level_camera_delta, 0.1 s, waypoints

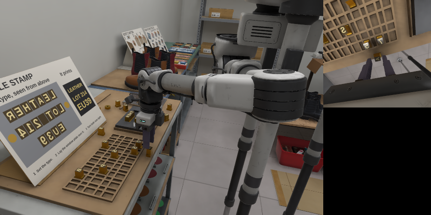R -17 437 670, 0 100 0, 34 0 94, 30. Base. Camera 502, 3 42 91, 100 -6 0

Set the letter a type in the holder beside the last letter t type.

R500518500500500501500 B500500500
